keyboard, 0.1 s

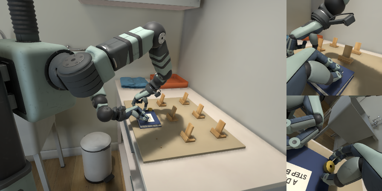R 0 425 838, 1 100 0, -99 1 16, 32, tips 13 17 105, 20 62 105, 5 62 106, -9 34 55. L 33 415 723, 87 46 -15, -28 23 -93, 0, tips 11 -34 104, 18 -40 105, 3 -41 105, -10 -41 101. Base. Camera 472, 2 38 92, 100 -4 0

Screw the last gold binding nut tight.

R> q9 x4 thumb 0 2 0 index 0 -3 0 middle 1 -3 0 L> index 0 -1 0
